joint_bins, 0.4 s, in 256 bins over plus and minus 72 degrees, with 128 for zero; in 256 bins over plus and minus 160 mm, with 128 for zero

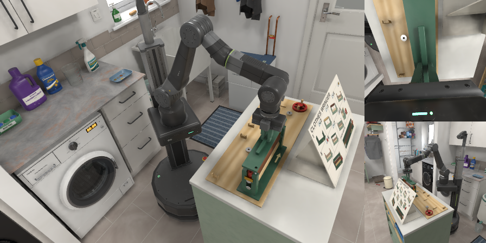R joints -34 39 66 0 75 -90, 569 264 212, 0 0 -100, 82 57 0, 14. Torso joints 494. Base. Camera 1128 -175 937, -74 15 -66, 33 93 -15

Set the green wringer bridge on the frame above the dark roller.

128 131 131 128 123 128 0 128 128 128 128
